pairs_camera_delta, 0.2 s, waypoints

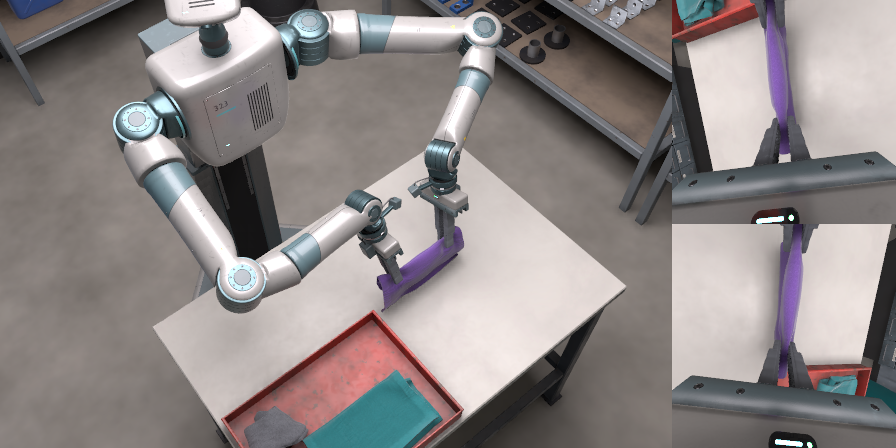R 149 132 1820, 34 66 68, 53 46 -71, 14. L 287 42 1874, 12 80 59, -60 -42 69, 14. Base. Camera 1690, -6 -57 -82

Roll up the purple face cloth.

R: position x=+22 y=+42 z=+16 rotation rx=-6.0 ry=+4.6 rz=-1.3 grip=-2 | L: position x=+22 y=+42 z=+15 rotation rx=-6.1 ry=+3.4 rz=-3.2 grip=-2 | base forward=+0 left=+0 turn_left=+0.0
